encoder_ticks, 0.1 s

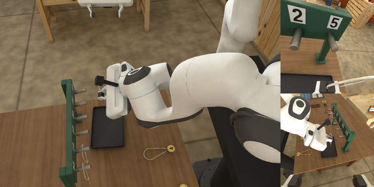R joints -10 0 1 113 54 79 71, 619 -296 364, 7 80 -60, 99 -11 -2, 80. L joints 13 33 27 103 -117 33 -41, 653 -80 161, 84 -18 -51, -3 -96 28, 2. Camera 561 531 856, -6 -66 -75, -100 9 0
1939,2049,2054,3334,2665,2948,2854,80,2200,2419,2360,3225,720,2418,1585,2

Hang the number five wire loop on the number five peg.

1939,2049,2054,3334,2665,2948,2854,80,2199,2418,2360,3227,718,2417,1587,0
